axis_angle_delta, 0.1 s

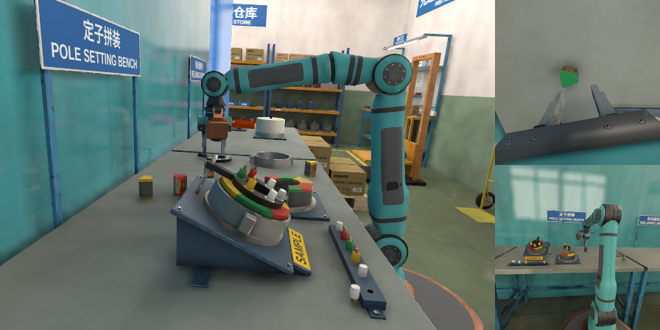R 642 209 95, -1 1 -100, -84 -54 0, 51. Base. Camera 139 1194 321, 35 -91 -23, -93 -37 6

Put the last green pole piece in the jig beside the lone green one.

position: 2.0 -1.0 -0.7; rotation: -0.06 -0.07 -1.00 6.2
base: 0.0 0.0 0.0
